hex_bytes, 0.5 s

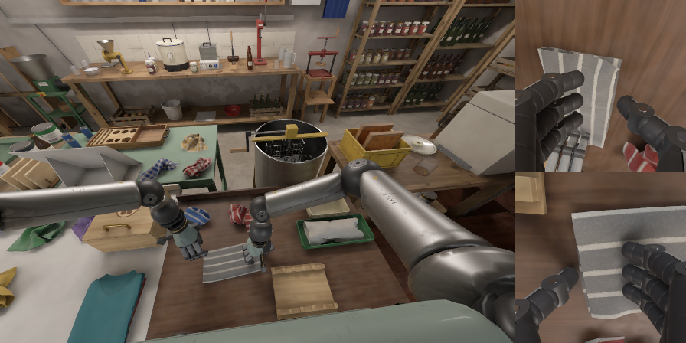R 4 757 241, -3 100 -1, -97 -3 -24, 41, tips 0 -30 145, 23 28 146, 0 29 146, -23 29 146. L -222 684 244, 24 96 -12, -23 17 96, 32, tips 0 26 145, 23 -24 147, 0 -24 146, -23 -24 147. Base. Camera 775, 0 73 69, 100 0 0

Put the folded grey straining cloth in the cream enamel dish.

7FE80E80C800800800BB480084A7F08007D17F88007C67FA8007D67F8800800800800800800BEA800800800800800800800800800800800800800800800
